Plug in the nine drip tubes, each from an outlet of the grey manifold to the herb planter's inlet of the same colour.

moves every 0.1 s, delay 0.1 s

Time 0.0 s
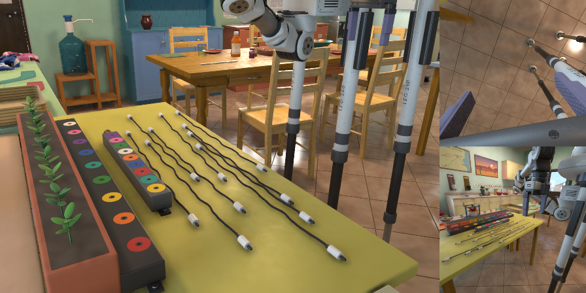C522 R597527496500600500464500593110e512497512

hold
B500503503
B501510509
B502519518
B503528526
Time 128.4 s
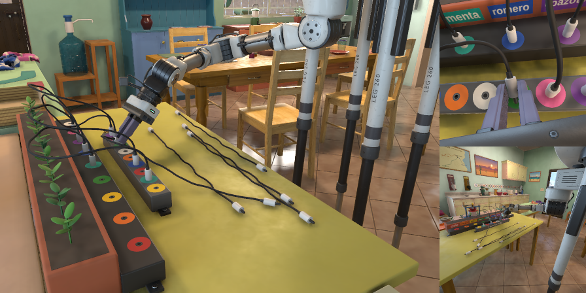C522 R432595487447573458438500578014e505546592

R501523501
hold
R501521500
R502512500
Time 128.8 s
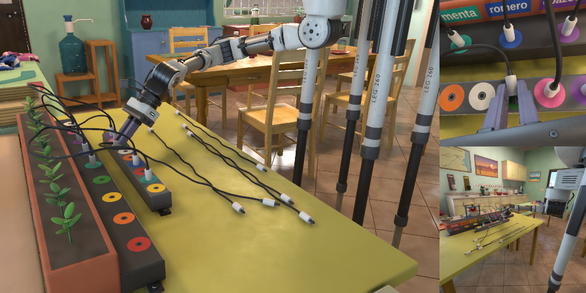C522 R432595487446572457438499578014e505546592

R502502500e495490498
R502500500
hold
hold
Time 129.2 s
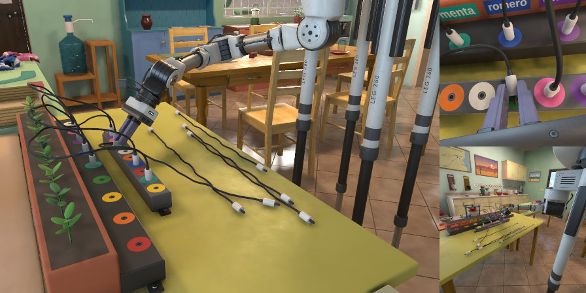C522 R432595487448575459438500578014e504544592

hold
R500500500
hold
R500496502
R502492506501499500500
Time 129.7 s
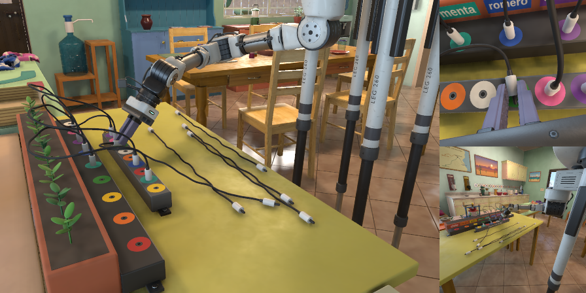C522 R433595487449576459438500578014e504543592

R506488513501494500500
R510487519502487499500
R511492521502478499500
R510498520503472498500
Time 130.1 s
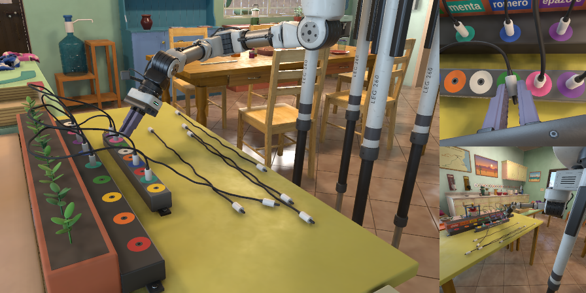C522 R436590494457577453425498566014e508537599

R508503519503470498500
R508505518503469498500
R507506517503469499500
R507507517503469499500e498511495
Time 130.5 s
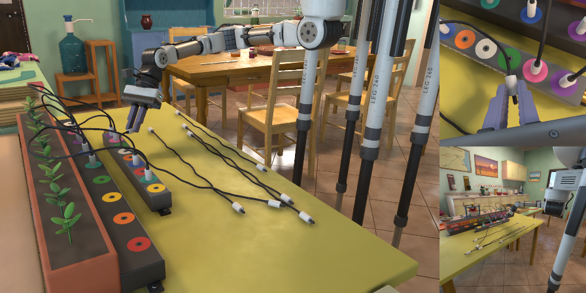C522 R439592502482580443404498527014e511538603

R506509517503469499500e493508490
R506510516504469499500e490505487
R505513516504470499500e487506483
R504516516503472499500e487506482
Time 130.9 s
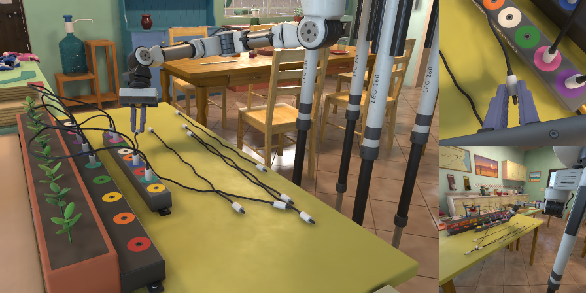C522 R441596509509583445401499483014e508541598

R502522515502482499500e492506488
R501524512501492500500
R501520507501498500500
R500513503
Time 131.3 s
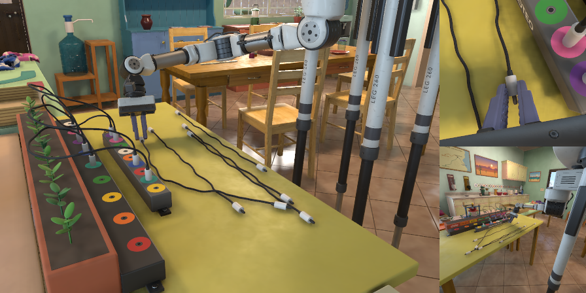C522 R442605514519584448406501466014e506544594

hold
R500503500
hold
hold
R500501500
hold
hold
hold
R500500500
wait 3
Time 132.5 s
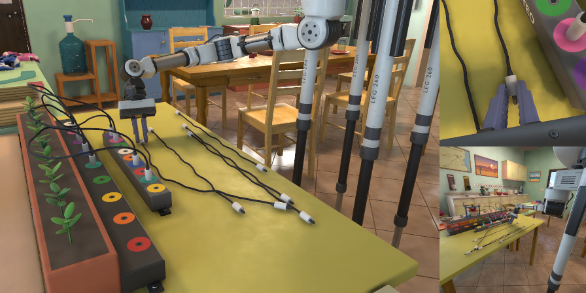C522 R442606515519584449406501466014e506545594

R500500500500500500510
R500500500500500500509
hold
hold
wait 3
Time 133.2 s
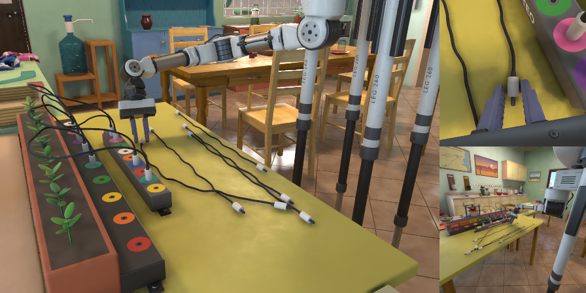C522 R442606515519584449406501466023e506545594

R500498498504500501500
R500496496509500503500
R502493494517499507500
R503491493524499509500
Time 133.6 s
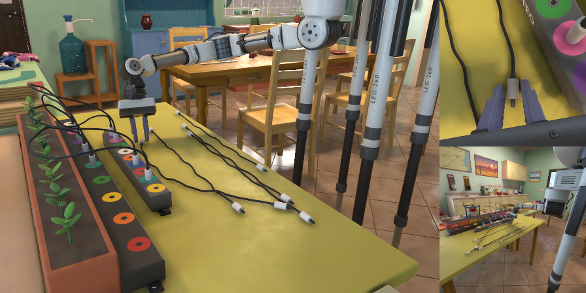C522 R442605514516589457406501466023e504539593

R503490492528499511500e481454480
R502491493529499511500e479455471
R502491493530499511500e480460463
R502490493530499511500e481465457
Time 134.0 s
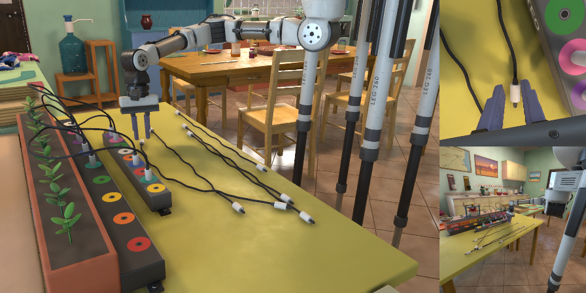C522 R443601511501600496406500465023e496521582

R503492493529499511500e483470452
R503491492529499511500
R503491492530499511500
R503491492529499511500
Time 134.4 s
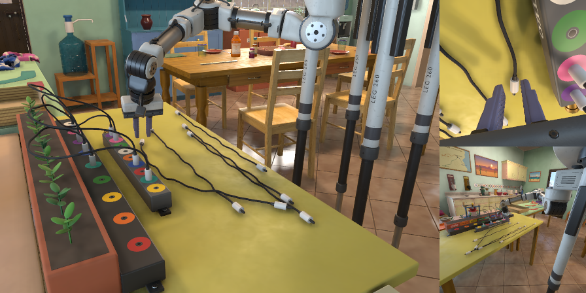C522 R445597508485591538407500463023e489511560

R504492491526498510500
R504493491522499508500
R504494492514500505500
R503496493507500503500
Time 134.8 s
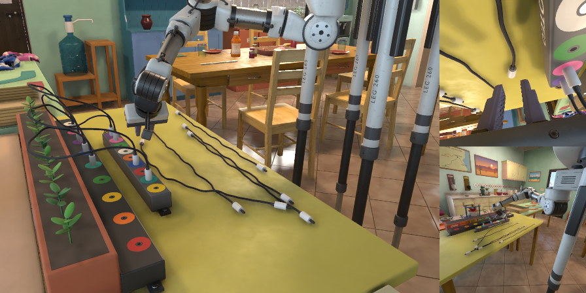C522 R446594504472570566408500461023e487511541

hold
hold
R500501501
R498504504500501499500
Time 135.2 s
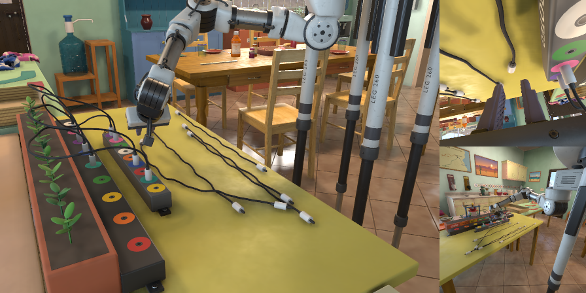C522 R447593503471567569408500461023e487512540

R496507508500504499500e500502501
R493511513499510500500
R492514516499514500500
R493517518500515500500
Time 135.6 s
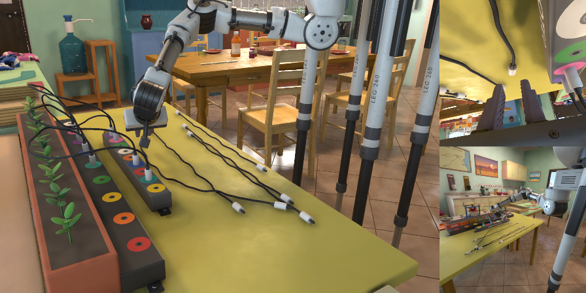C522 R445597507478567571405500470023e487515540

R494517517500514500500
R496516513500509500500
R498514510
R499510507
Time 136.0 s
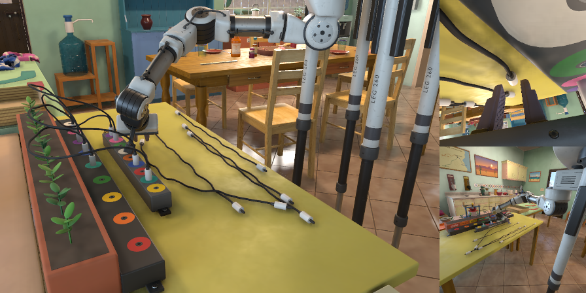C522 R442604513490567573401501486023e487522541

R499506504
hold
R500501500
R500500500500500500477
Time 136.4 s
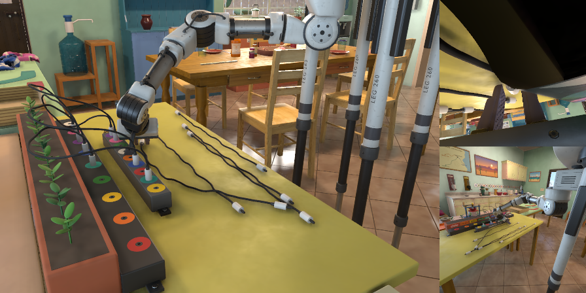C522 R442606515490567573401501486023e487522541

hold
hold
hold
hold
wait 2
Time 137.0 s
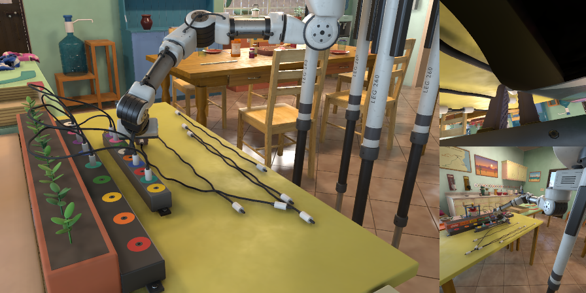C522 R442606515490567573401501486014e487523541

hold
R500492499499500500500
R500483498497501501500e500485504
R501476495489506504500
R501474492480511508500
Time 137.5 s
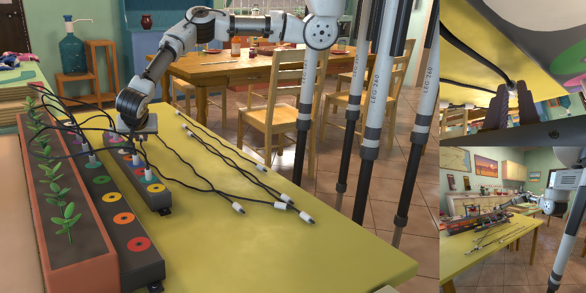C522 R442600513491572569401497490014e487517545

R501477492475514510500
R500481491473515511500
R500483489472515511500
R500484488472515511500e513491545
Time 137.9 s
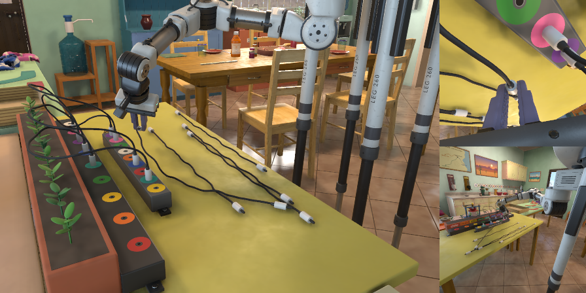C522 R443591509490592538403483515014e490511564

R499485488472515511500
R498486487472514511500
R497489485472514511500
R496490484472515512500
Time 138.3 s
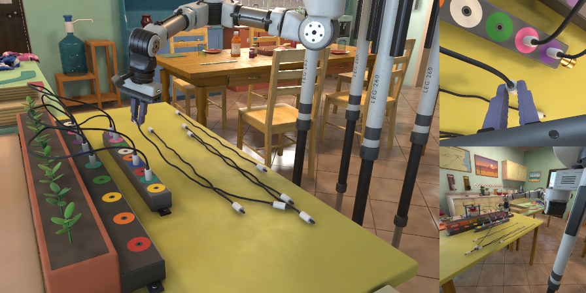C522 R442585503479598502412480544014e496512581

R495492483472515511500
R494495483472515511500e517523531
R492499483473514511500
R491502482474514511500
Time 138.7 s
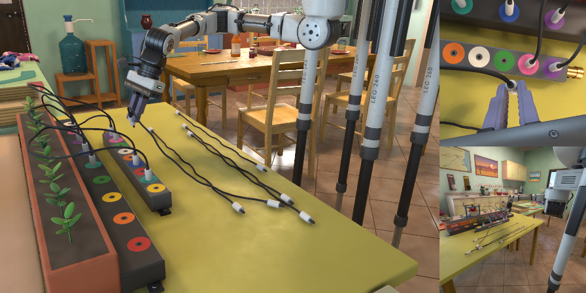C522 R439582496461587471428490568014e503522594

R488505482479511509500
R487509483485508506500
R488510487492504503500
R491509492
